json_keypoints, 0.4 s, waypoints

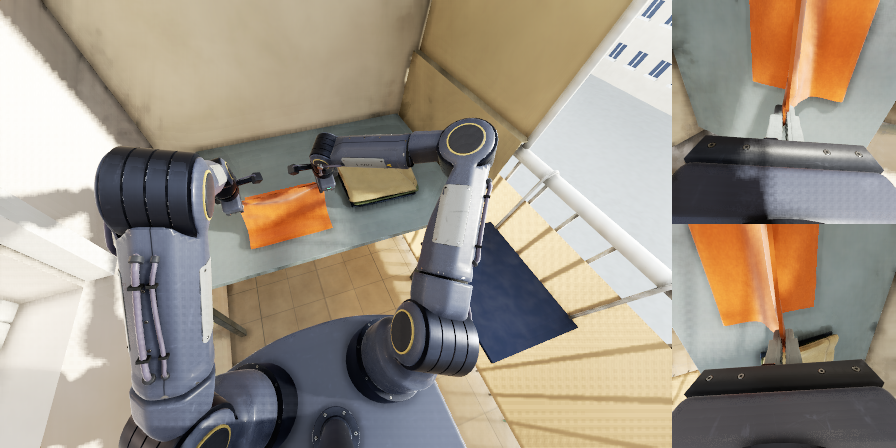R 605 -151 936, 39 0 -92, 92 1 39, 4. L 603 121 936, 39 0 -92, -92 0 -39, 4. Base. Camera 42 -23 1541, 54 -17 -83, -31 -95 0
{"right": {"points": [557.8, -150.7, 1046.8, 593.8, -151.0, 931.7, 616.1, -150.8, 941.2]}, "left": {"points": [556.1, 120.7, 1046.6, 592.1, 120.7, 931.5, 614.5, 120.7, 941.0]}, "base": [0.0, 0.0, 0.000]}

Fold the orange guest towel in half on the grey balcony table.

{"right": {"points": [566.8, -151.0, 1039.7, 604.5, -151.3, 925.3, 622.9, -151.2, 933.1]}, "left": {"points": [565.2, 120.2, 1039.2, 602.3, 120.2, 924.5, 622.1, 120.2, 932.9]}, "base": [-0.2, 0.0, 0.000]}
